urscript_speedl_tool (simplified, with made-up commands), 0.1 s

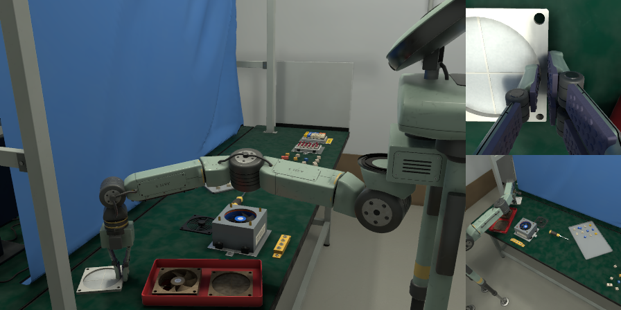R -327 691 1053, 0 100 0, 99 0 11, 7. Base. Camera 712, -1 31 95, 100 2 0

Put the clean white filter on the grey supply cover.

speedl(in_tool([0.007, 0.018, -0.055, 0.00, 0.01, 0.05]), a=5)
rq_move(245)
set_base([0.000, 0.000, 0.00])
